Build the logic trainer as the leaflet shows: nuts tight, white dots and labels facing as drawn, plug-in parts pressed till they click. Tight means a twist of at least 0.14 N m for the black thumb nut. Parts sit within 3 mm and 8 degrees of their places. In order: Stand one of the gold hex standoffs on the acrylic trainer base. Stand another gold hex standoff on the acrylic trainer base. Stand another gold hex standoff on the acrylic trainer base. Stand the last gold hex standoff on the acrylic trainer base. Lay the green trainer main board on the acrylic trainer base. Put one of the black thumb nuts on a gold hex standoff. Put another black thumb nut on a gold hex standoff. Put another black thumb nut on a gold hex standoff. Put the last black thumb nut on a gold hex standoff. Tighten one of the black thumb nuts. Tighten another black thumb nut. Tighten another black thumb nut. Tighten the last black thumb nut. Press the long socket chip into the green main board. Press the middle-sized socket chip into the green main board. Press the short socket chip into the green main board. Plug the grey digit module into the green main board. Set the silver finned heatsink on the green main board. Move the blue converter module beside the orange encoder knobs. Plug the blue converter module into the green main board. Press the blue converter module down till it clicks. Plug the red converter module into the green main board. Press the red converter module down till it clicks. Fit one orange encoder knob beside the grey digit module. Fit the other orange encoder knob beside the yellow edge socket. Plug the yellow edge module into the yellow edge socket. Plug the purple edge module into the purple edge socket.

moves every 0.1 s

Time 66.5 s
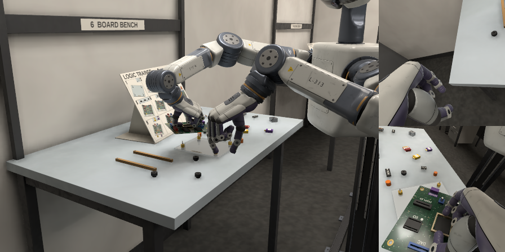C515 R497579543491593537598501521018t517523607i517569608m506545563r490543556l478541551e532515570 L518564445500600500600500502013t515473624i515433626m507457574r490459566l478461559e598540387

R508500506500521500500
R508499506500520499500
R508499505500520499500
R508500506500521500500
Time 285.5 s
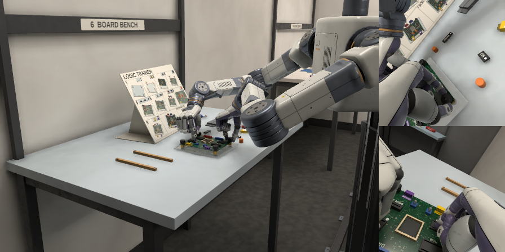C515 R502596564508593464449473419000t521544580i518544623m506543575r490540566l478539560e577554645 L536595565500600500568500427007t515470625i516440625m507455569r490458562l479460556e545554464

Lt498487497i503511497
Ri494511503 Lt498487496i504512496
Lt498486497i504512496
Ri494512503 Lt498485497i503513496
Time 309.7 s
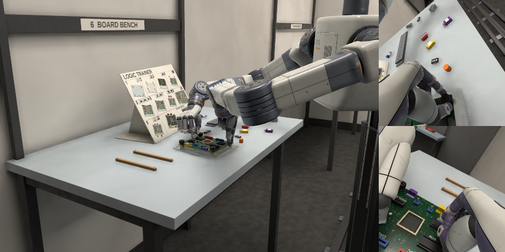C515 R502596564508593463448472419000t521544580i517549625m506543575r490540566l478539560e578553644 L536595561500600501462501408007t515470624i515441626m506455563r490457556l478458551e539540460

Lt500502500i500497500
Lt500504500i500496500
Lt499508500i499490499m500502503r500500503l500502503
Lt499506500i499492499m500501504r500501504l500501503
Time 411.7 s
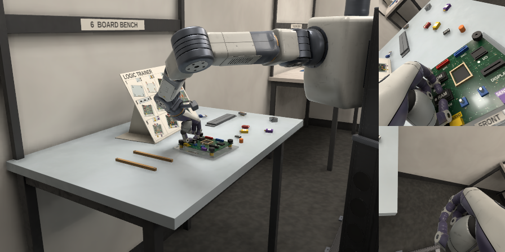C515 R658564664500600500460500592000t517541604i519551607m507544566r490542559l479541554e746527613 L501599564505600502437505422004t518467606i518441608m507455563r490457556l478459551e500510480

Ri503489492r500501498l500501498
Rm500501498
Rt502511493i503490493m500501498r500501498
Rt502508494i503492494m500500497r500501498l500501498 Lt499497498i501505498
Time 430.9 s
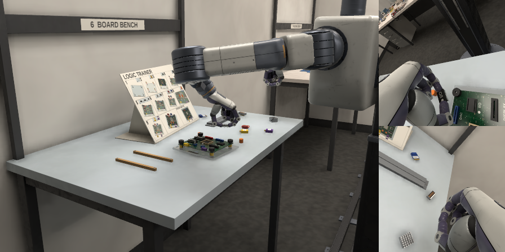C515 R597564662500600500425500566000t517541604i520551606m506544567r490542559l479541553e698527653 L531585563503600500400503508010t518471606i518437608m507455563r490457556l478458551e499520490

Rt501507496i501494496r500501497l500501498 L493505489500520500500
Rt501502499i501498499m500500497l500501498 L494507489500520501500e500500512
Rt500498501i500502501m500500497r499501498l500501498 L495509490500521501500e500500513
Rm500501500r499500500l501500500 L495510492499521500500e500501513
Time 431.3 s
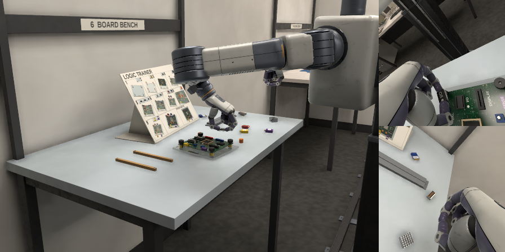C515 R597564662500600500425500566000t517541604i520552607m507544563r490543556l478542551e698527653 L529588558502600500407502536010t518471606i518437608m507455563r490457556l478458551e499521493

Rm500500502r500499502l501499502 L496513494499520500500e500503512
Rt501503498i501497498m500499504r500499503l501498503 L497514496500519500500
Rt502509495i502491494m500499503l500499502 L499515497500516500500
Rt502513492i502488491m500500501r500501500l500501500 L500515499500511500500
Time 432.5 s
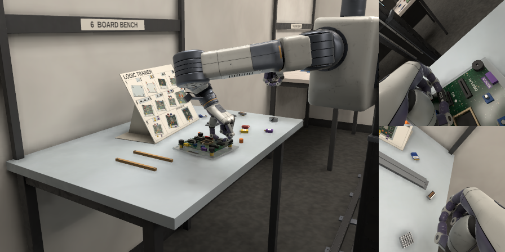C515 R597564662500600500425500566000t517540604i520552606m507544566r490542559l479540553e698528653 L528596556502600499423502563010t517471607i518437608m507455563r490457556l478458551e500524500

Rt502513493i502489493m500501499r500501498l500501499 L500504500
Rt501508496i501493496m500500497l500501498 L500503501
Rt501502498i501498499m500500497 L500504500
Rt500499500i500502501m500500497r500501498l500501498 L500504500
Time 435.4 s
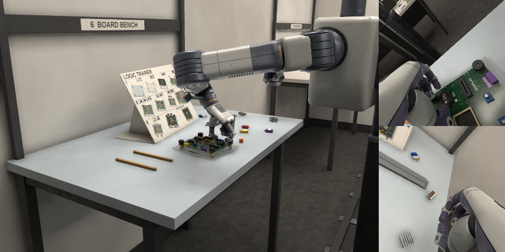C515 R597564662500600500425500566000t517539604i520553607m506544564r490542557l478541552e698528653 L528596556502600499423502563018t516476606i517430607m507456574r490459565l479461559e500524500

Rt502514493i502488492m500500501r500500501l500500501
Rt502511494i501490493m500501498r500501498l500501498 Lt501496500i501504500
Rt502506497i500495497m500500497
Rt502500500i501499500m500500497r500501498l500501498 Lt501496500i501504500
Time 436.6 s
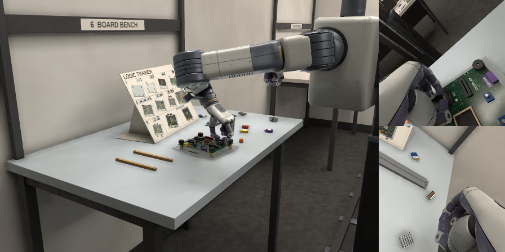C515 R597564662500600500425500566000t517541604i519551606m506544565r490542557l478541552e698528653 L528596556502600499423502563003t517467606i518443608m507456574r490460565l479461559e500524500

Rt500498501i500502501m500500497r500501498l500501498 Lt500497500i500505500
Rm500501499l500501499 Lt500501500i500505500
Rt500498501m500500502r500499502l501500501 Lt501498499i501503499
Rt501501499i501499499m500500504r500499503l501499503 Lt500498500i500502500
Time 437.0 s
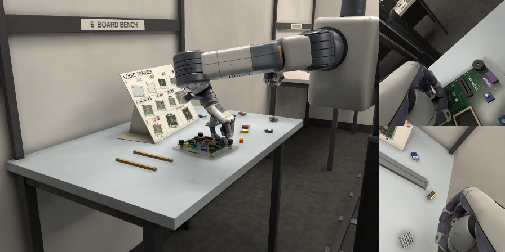C515 R597564662500600500425500566000t517539605i519553607m506545563r490543556l478542551e698528653 L528596556502600499423502563000t518465606i519448608m507456574r490460565l479461559e500524500

Rt502508496i502492496r500499503 Lt500496500i500501500
Rt502513493i503487492m500500501r500500501l500500501 Lt500496500
Rt502511494i501490493m500501498r499501498l500501498 L500502500t500496500
Rt501506497i499496497m500500497 L500504500t500496500
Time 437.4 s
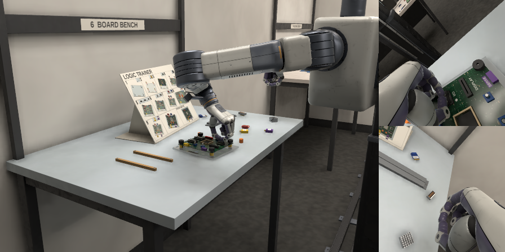C515 R597564662500600500425500566000t516541604i520551606m506545565r490542558l478541553e698528653 L528596556502600499423502563000t518461606i519448608m507456574r490460565l479461559e500524500

Rt502501500i501500500m500500497r500501498 L500505500t500498500
Rt501498501i500502501m500501498r500501498l500501498 L500505500t500498498i500503498m500500498r500500499l500500499
Rm500500501r500499500l500499500 L499506500t501497497i501505497m500500497r500500498l500499498
Rm500499503r500499502l501499502 L499507500t501491494i502510494m500500497r500500497l501500497
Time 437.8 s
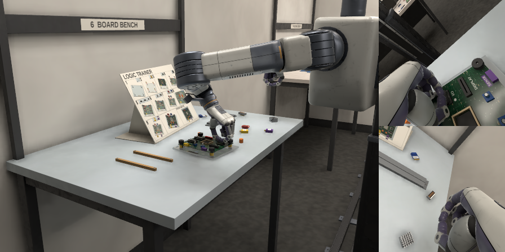C515 R597564662500600500425500566000t517540605i520553607m506545563r490543556l478542551e698528653 L528598556502600499423502563000t517460605i519449607m507456572r490460565l478461558e500525501

Rt501504497i501496497m500499504r500498503l501498503 L499509500t502486492i503514492m500500497r500500497l501499497
Rt502510494i502491494r500500502 L499510500i503514492m500500497r500500497
Rt502513492i502488492m500501500r500500499l500501500 L499511500500500499500m500500497r500500497l500500498
Rt501508496i502493496m500500497r500501497l500501498 L499513500i503513492m500500497r500500497l500500498
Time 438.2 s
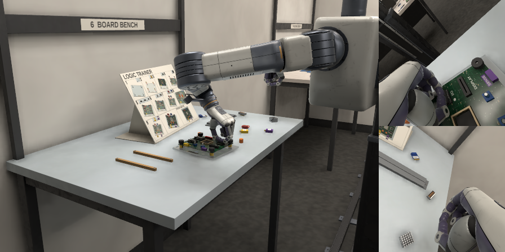C515 R598564662500600500425500566000t517541604i519551606m506544566r490542559l478540553e698528653 L528598556502600499423502563000t517460605i520450606m507456568r490460561l479460555e500526501

Rt501503499i502497499m500500497 L499501500500500500500m500500497l500499498
Rt500498501i500502501m500500497r500501498l500501498 Lm500500497r500499497l500499498
Rm500501499l500501499 Lm500500497l500499498
Rt500498501m500500502r500500502l501500501 Lt502486491m500499498
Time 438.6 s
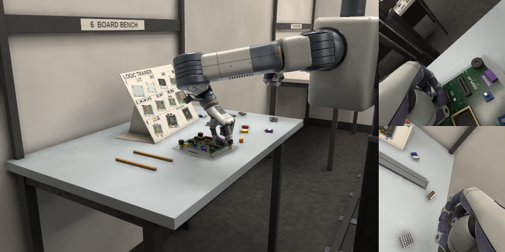C515 R597564662500600500425500566000t517540604i520553607m507545563r490543556l478542551e698528653 L528598556502600498423502564000t517460605i519450607m507456565r490459557l478459552e500526500

Rm500499504r500499503l501499503 Lm500499498r499499499l500499499
Ri500499500r500499503
Rt501505498i501495498m500500503r500499503l500499502 L499500500r500499499
Rt502511494i502490494m500500501r500500501 L499496500r500499499
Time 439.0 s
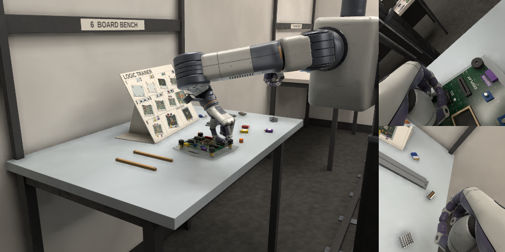C515 R597564662500600500425500566000t517539605i520552607m507544567r490542559l478541554e698528653 L528598556502600498423502564000t517460605i519450607m507455563r490458557l478458551e500526500

Rt502514492i503488492m500501499r500500499l500500499 L499491500r500499499
Rt502511494i502491494m500500497r500501497l500501498 L500488501
Rt501505497i501496497 L500489501
Rt500499500i501500500m500500497r500501497l500501498 L500493500
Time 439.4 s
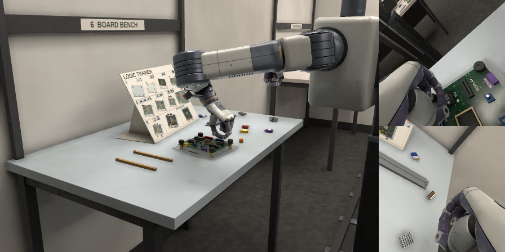C515 R597564662500600500425500566000t517541604i519551606m507544565r490542557l478541552e698528653 L528594557502600499423502563000t517460606i519450607m507455563r490457556l478458551e500524500

Rt500498501i500502501m500501498
Rm500500501r500500501l501500500
Ri500500499m500500503r500499503l501499502 Ll500500499
Rt501505497i501497498m500499504l501498502 Lt502491495i502508495m500499498r500499498l500499498
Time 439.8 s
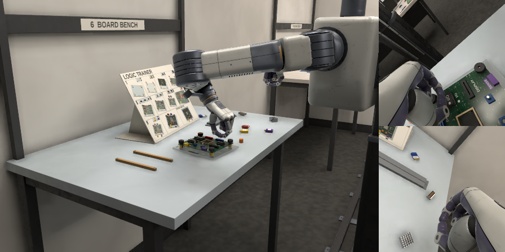C515 R597564662500600500425500566000t517539605i520553607m507544565r490542558l478541552e698528653 L527593556502600499423502563000t517460606i519450607m507455563r490457556l478458551e500524500

Rt501504500i500498502m500499504l501500501 Lt501496498i501504498m500499497
Rt501492511i498512514m499498515r500500502l500500501 Lt500500499i501500500m500499498
Rt499471520i499536520m498510540l500500502 Lm500501503r500501502l501501502
Rt497453516i503547513m499541553r499500503l500500503 Lt500500499m500502505r500501504l501502503
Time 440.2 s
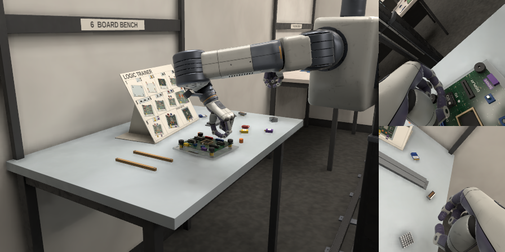C515 R597564662500600500425500566009t518531617i518567622m506542585r490542560l479541554e698528653 L528593556502600499423502563000t517461605i520449607m507454561r490457555l478457550e500524500

Rt498460508i505539502m501562541r499501504l500500503 Lm500501505r500501504l501502504
Rt499474499i505520497m502551517r500500502l500500503 Lm500501504r500501503
Rt499489498r500500502 Lr500501502l500501502
Rm500509499
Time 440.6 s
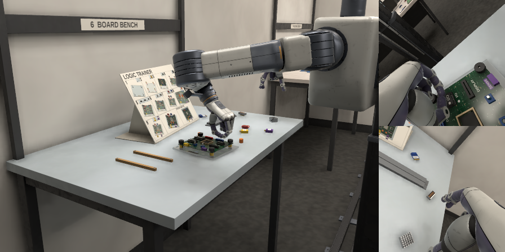C515 R597564662500600500425500566096t515489623i524606624m506603626r490542563l478540558e698528653 L528593556502600499423502563000t517461605i520449607m507456567r490459559l478460554e500524500

Rt500503501i500498501m500499500r500498503l501499502 Lr500500501
R497505498500501500500t500512501i500488501m500489499 L499494500500499499500t500498500m500500501
R492511494500503500500t500511501m500489500 L498486500500496500500
R490514493500508500500t500512500i500488500m500489500 L497484499500491500500i499501499
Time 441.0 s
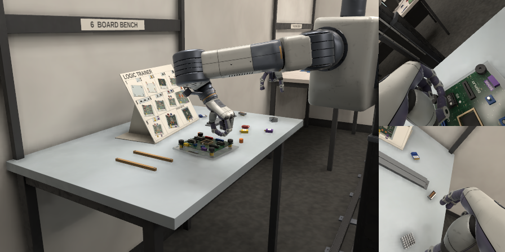C515 R596566661500600500426500568082t515498625i524596626m506596625r490540566l479539559e697530653 L527591556502600499421503562000t517461606i520449607m507456568r490459560l478460554e499523499

R491511494500514500500t500511500i500489500m500488500 L495487498500486500500
R492509496501517500500t500512500i500487500m500488500 L494490498500482500500i500502499e499494482
R491509496501519500500t500513500i500488500m500488500 L494491498500480500500e499492482
R491510498501520500500t500511500i500488500m500488500 L494493498500479500500
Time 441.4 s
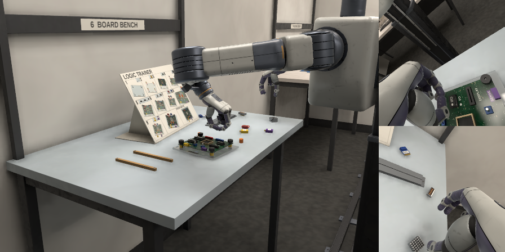C515 R592570659499600500443499582054t515512625i524581625m506582625r490540566l479539560e687539654 L525586556502600499409502542000t517461606i520449607m507456568r490459560l478460554e499520492

R491509499500519500500t500510500i500489500m500489500 L493493498500480500500t501498499
R491508500500519500500t500508500i500495500m500495500 L493493498500480500500
R491508501501519500500t500503500i500497500m500496500 L493494497500480500500
R490508503501520500500t500499500m500499500 L493494497500479500500
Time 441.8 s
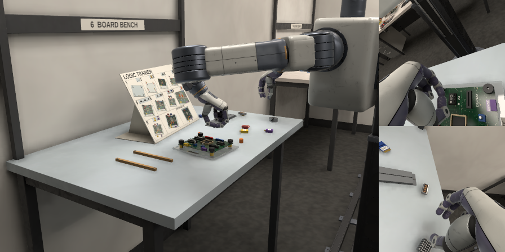C515 R589573659499600501468499595034t515522625i524572625m506572625r490540566l479539560e676547655 L522583555502600500401502514000t517461606i520449607m507456568r490459560l478460554e500519484

R490507504501520500500t500505499i500495499m500495499r500500499l500500499 L493494498500479500500
R490507505500520499500t500502500i500499500m500499500r500500499l500499500e471510498 L493494498500480500500
R490506506500519499500r500501500e473499502 L494495498500480500500
R490506506500519500500r500500501l500500501e476481511 L494495498500480500500
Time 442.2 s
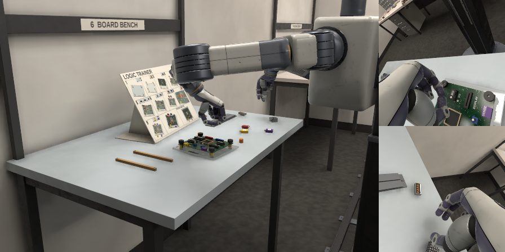C515 R585576661500600501495499600030t515524624i524569625m506569625r490540566l479539559e664551654 L520581554502600500401502485000t518461606i520449607m507456568r490459560l478460554e501518475

R490505507501519500500m500501500e478467517 L494495498500480500500
R491504509501519500500e477462516 L493494498500480500500
R490504510500520500500e476463513 L493494498500479501500
R490504510500520500500e475469509 L493495497500479501500
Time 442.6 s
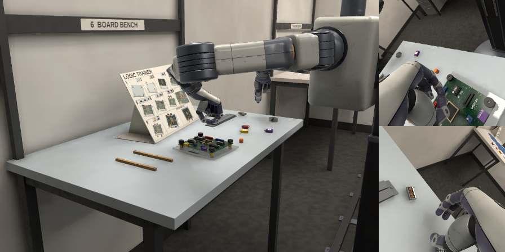C515 R581578664500600502523498597031t515523625i524570625m506570625r490540566l479539560e655537660 L517579553502600500409502458000t518461606i520449607m507456568r490459560l478460554e503517467

R490502511500520500500e475473506 L493495497500480500500
R490502512500520499500e475478503 L493496498500480500500
R490502513500519499500e475481501 L494496498500480500500
R489503514500519500500e476486499 L494496498500480500500
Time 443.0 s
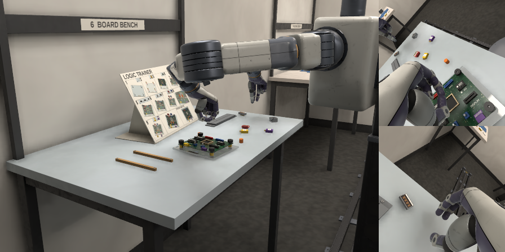C515 R576579669502600502549497587031t515523625i524570625m506570625r490540566l479539560e644528662 L514577552501600500425501434000t518461606i520449607m507456568r490459560l478460554e506515460

R488503516501520500500e475489497 L493495498500479500500t500499499
R486504518500520500500e473493495 L493495498500479501500
R484505520500519500500e472497493 L494496497500480501500
R482510524500518500500e468497491 L494496497500480500500
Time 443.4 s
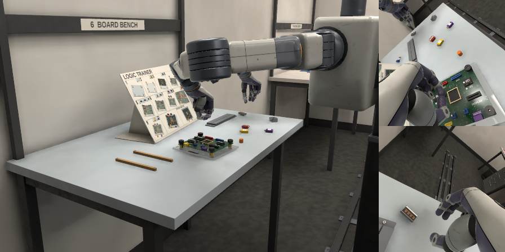C515 R571581676502600502571497570031t515523625i524570625m506570625r490540566l479539560e633525660 L512575551501600500448501415000t517461606i520449607m507456568r490459560l478460554e510514453

R479515528501516499500e463497487 L493495498500480500500
R483520523501511500500e469501488 L493495498500480500500
R490523514500506500500e481508490 L493496498500480500500
R497518505 L494496498500480500500
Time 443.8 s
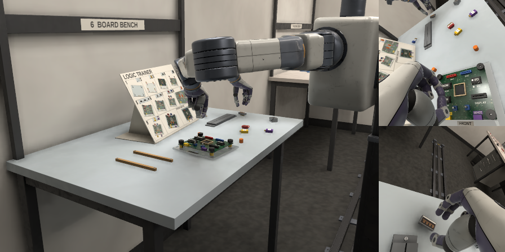C515 R564589685503600502582496557031t515523625i524570625m506570625r490540566l479539560e621525655 L509573550501600500474501403000t517461605i520449607m507456568r490459560l478460554e513513448

L494495498500480501500
R500501500 L493495498500479501500
L493495497500479500500
L492495497500480500500
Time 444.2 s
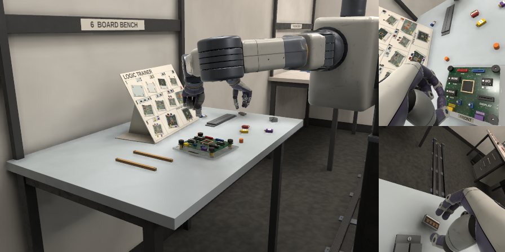C515 R564591685503600502582497557031t515523625i524570625m506570625r490540566l479539560e621527654 L506571549500600501503501400000t517461605i520449607m507456568r490459560l478460554e515512444

L492495498499480500500
L493495498499480500500
L493495498500479500500
L492496497500479500500
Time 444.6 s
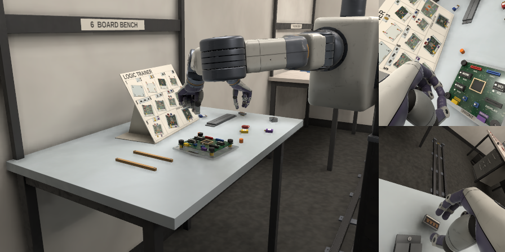C515 R564591685503600502582497557031t515523625i524570625m506570625r490540566l479539560e621527654 L503569548500600500531500405000t517461605i520449607m507456568r490459560l478460554e516512443

L492496498500480500500t501498499
L492495498499480500500i500502499
L492494498499480500500
L491494497500480500500t500497500
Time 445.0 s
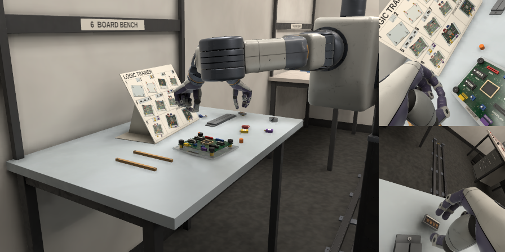C515 R564591685503600502582497557031t515523625i524570625m506570625r490540566l479539560e621527654 L499567547501600500557499418000t518461605i520449607m507456568r490459560l478460554e516512444

L491494497500481500500
L491494497500484500500t500498499
L490494497499489500500
L492496498499494500500
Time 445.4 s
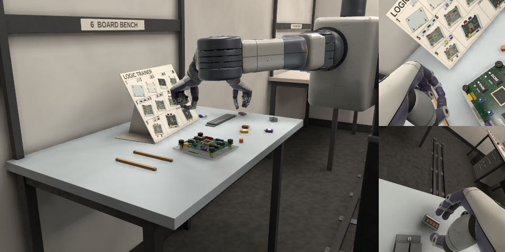C515 R564591685503600502582497557031t515523625i524570625m506570625r490540566l479539560e621527654 L496565546501600500574499432000t517461606i520449607m507456568r490459560l478460554e515512445

L496498499i500501499
hold
hold
R503505503 Le499497500
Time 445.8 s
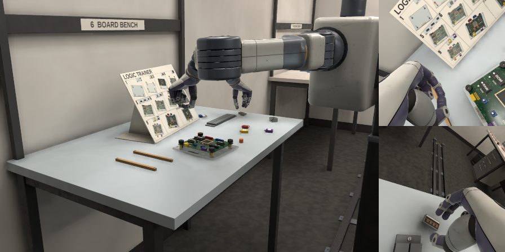C515 R564591685503600502582497557031t515523625i524570625m506570625r490540566l479539560e621527654 L495564546501600500575499434000t517461606i519449607m507456568r490459560l478460554e514512445

R507510505
R508514506
R506515504
R503515502
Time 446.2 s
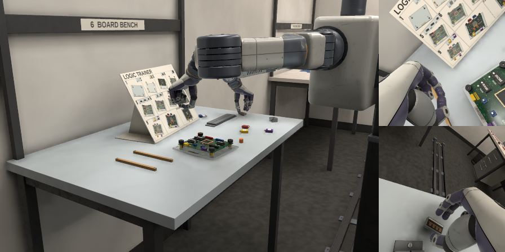C515 R567596687503600501582497557031t515523625i524570625m506570625r490540566l479539560e622529654 L495564546501600499575499434000t517461605i519449607m507456568r490459560l478460554e514511446

R501514500
R500509500501500500500
hold
hold
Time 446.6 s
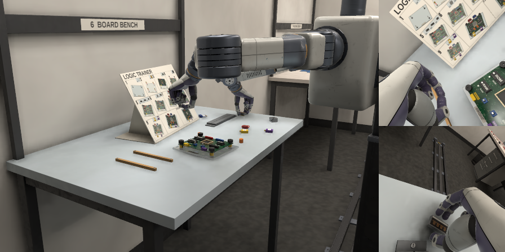C515 R567599687503600502582496557031t515523625i524570625m506570625r490540566l479539560e622531654 L495564546501600499575499434000t517461605i519449607m507456568r490459560l478460554e514511445

hold
Rt500506500i500495500m500495500
hold
Rt500506500i500495500m500495500
Rt500505500i500495500m500495500
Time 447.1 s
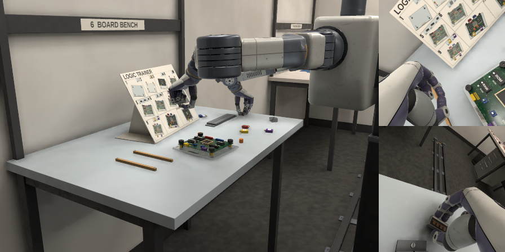C515 R567599687503600502582496557020t515530625i524565625m506565625r490540566l479539560e622531654 L495564546501600499575499434000t517461605i519449607m507456568r490459560l478460554e514511445

Rt500504500i500495500m500495500
Ri500494500m500495500
Rt500507498i499497499m500498499r500500499l500500499
Rt502518494i499493497m499494497r500500497l500500497
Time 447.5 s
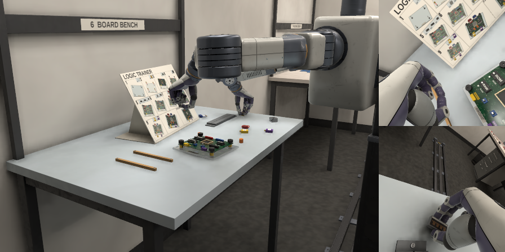C515 R567599687503600502582496557016t515531625i524562626m506562626r490540566l478539559e622531654 L495564546501600500575499434000t517461605i519449607m507456568r490459560l478460554e514511445

Rt503528489i498489495m499489494l501500497
Rt503528488i498487495m499487494r500500497
Rt503528489i498485495m500486494r500500497l501501497
Rt503527489r500500497
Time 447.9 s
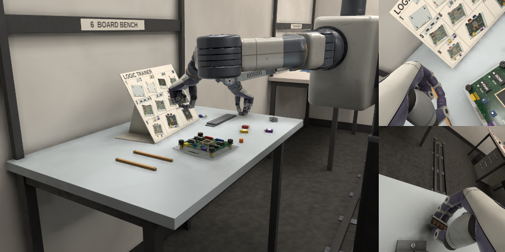C515 R567599687503600502582496557014t515533624i524562625m507562625r490540562l479540556e622531654 L495564546501600499575499434000t517461605i519449607m507456568r490459560l478460554e514511445

Rr500500497l500500498
Ri497486495r500500497l500500498
hold
R500498500r500501497l500501498
R500489500500498500500
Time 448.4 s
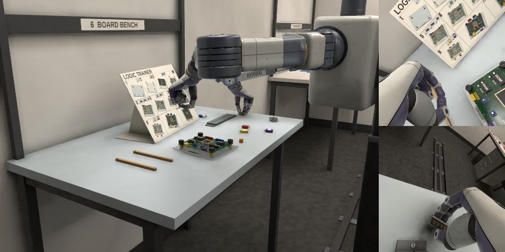C515 R567599687503600502582496557014t515533624i524561625m507562625r490540558l479540553e622531654 L495564546501600499575499434000t517461605i519449607m507456568r490459560l478460554e514511445

R499479499500496500500
R498472493500490500500r500501499l500501499
R496470486500484500500
R493474477500481500500
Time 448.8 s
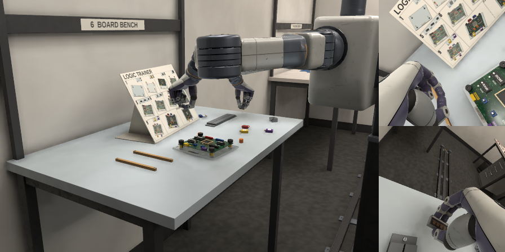C515 R566589684503600503574496567014t515533624i524561625m507562625r490541557l478541551e626526657 L495564546501600500575499434000t517461605i519449607m507456568r490459560l478460554e514511445

R490481471500480500500t504528489r499501499e507487505
R489489468500479500500
R488493467499479500500
R489497467499480500500
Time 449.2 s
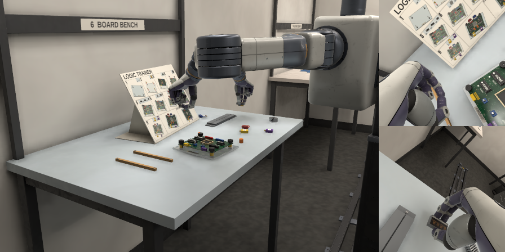C515 R562583672502600503551496586014t515533624i524561625m507562625r490542556l478542551e629522658 L495564546501600500575499434000t517461605i519449607m507456568r490459560l478460554e514511445

R489498469500480500500
R489499469500480500500
R489500470500480500500e497494500 Lt500499499
R490500470500480500500e497494500
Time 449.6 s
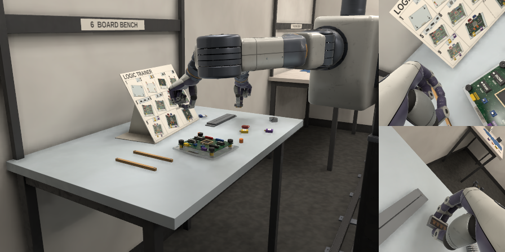C515 R557583659501600504525496597014t515533624i524561625m507562625r490542556l478542551e628521658 L495564546501600499575499434000t517461605i519449607m507456568r490459560l478460554e514511445

R490500471500479500500
R490500471499479500500 Lt501499500
R490500471499480500500
R490500471500480500500
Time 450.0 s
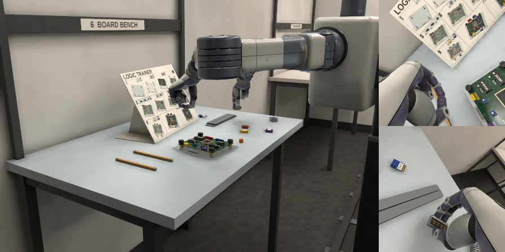C515 R553583647499600504496496600014t515533624i524561625m507562625r490542556l478542551e627520658 L495564546501600499575499434000t517461606i519449607m507456568r490459560l478460554e514512445

R490500471500479500500
R491500472500479500500e495496498 Lt500498499
R491500473500480500500e496495499
R491500473500480501500e496495499
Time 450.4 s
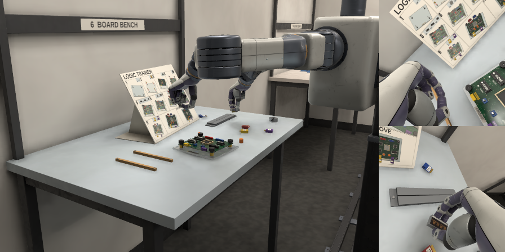C515 R550583635499600504467496594014t515533624i524561625m507562625r490542556l478542551e625519657 L495564546501600500575499434000t517461606i519449607m507456568r490459560l478460554e514511445

R491500472499480500500
R490499473499479500500
R490499473500480500500
R491500473500479500500
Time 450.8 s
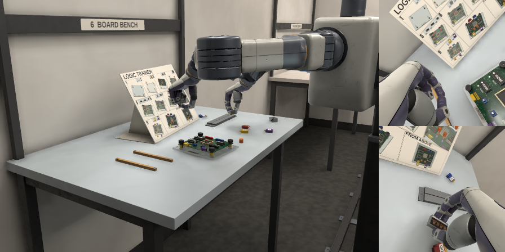C515 R546583624498600503442496581014t515533624i524561625m507562625r490542556l478542551e623518656 L495564546501600499575499434000t517461606i519449607m507456568r490459560l478460554e514512445

R491500473500479500500
R491500473500480501500e495497498
R491500473500480501500e493495497
R490500473499479500500 Le499498500
